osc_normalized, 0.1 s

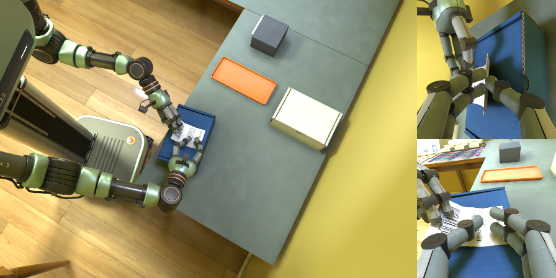R 568 29 113, 4 92 -39, 99 -8 -11, 8, tips 0 -13 146, 12 12 147, -12 12 147. L 498 60 117, 63 -59 -50, -60 3 -80, 0, tips 0 6 145, 12 -8 146, -12 -6 147. Base. Camera 706 -247 1198, -7 27 -96, 97 25 -1

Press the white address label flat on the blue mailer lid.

[-0.002, 0.008, -0.025, 0.000, 0.000, 0.000, 0.87, 0.000, 0.000, 0.000, 0.000, 0.000, 0.000, 0.000, 0.000, 0.000, 0.000, 0.000, 0.000, -0.011, -0.005, -0.013, 1.00, 0.000, 0.000, 0.000, 0.000, 0.000, 0.000, 0.000, 0.000, 0.000, 0.000, 0.000, 0.000]
